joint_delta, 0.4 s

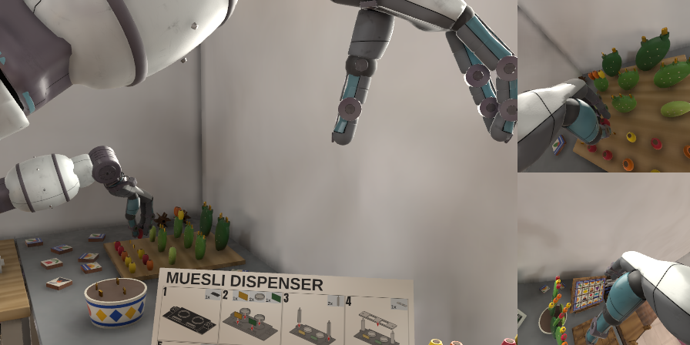R joints 71 69 -32 92 47 -91 42, 697 -652 560, 8 -6 -99, 80 -59 10, 119, tips 21 -14 152, 30 130 154, 6 130 155. L joints 13 36 6 98 12 -76 41, 609 590 88, 0 2 -100, -74 -67 -1, 9, tips 22 -43 153, 34 -74 155, 9 -70 155. Torso joints 558. Camera 363 -1115 629, 34 92 -21, 94 -35 1

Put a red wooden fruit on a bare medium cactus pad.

R500499499499500501499500t500500500i500500500m500500500 L585587451448718556252491t500494499i499502499m500502499
